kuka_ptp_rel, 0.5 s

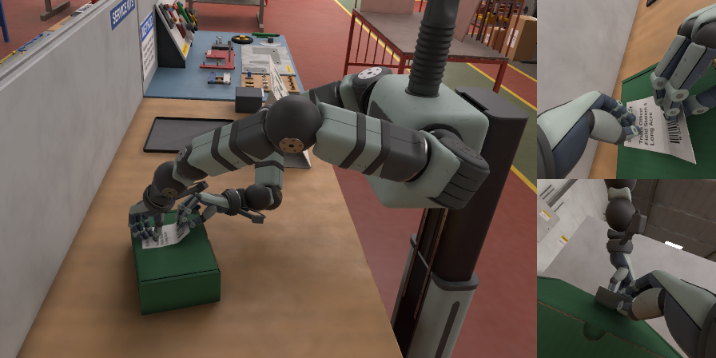R joints 65 27 55 99 -74 36 -110, 545 -10 109, 69 51 -51, 61 -4 79, 0, tips 12 35 104, 18 45 105, 5 46 105, -8 36 47. L joints 112 1 31 71 9 -16 -43, 615 12 96, -5 4 -100, -73 68 7, 8, tips 12 -29 105, 18 -48 105, 3 -50 105, -11 -51 102. Torso joints 785. Base. Camera 498 894 747, -13 -86 -49, -99 12 7

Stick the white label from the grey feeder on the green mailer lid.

R: GRIP(16.9)
R: SET_thumb({thumb_x 0.7, thumb_y -10.7, thumb_z -0.1})
R: SET_index({index_x 1.8, index_y 6.5, index_z -0.1})
R: SET_middle({middle_x 0.0, middle_y 6.5, middle_z 0.4})
R: SET_ring({ring_x 0.1, ring_y -1.9, ring_z 7.0})
L: PTP_REL {A1 -0.03, A2 0.00, A3 0.00, A4 -0.05, A5 -0.01, A6 -0.03, A7 -0.01}
L: GRIP(10.5)
L: SET_index({index_x 0.8, index_y -1.0, index_z 0.9})
